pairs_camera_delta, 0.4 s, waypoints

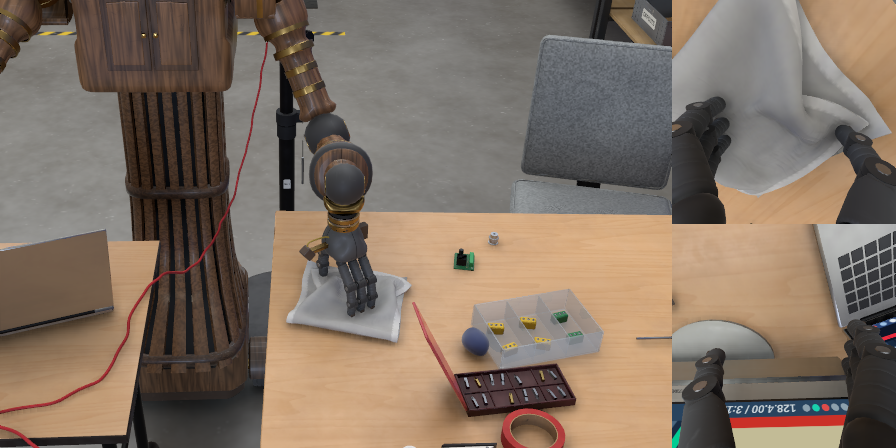R -806 124 1518, -3 83 56, 100 -1 7, 126, tips 0 -75 145, 23 74 147, 0 74 147, -23 74 147. L 11 123 1729, -2 84 55, -55 -47 69, 115, tips 0 66 143, 23 -68 145, 0 -67 145, -23 -67 145. Camera 1085, 3 -83 -56

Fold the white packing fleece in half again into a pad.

R: position x=+0 y=+0 z=+0 | L: position x=-3 y=-2 z=+4 rotation rx=+0.2 ry=-0.2 rz=+0.4 grip=-35 thumb thumb_x=+0 thumb_y=-23 thumb_z=+2 index index_x=+0 index_y=+11 index_z=+2 middle middle_x=+0 middle_y=+12 middle_z=+3 ring ring_x=+0 ring_y=+12 ring_z=+4
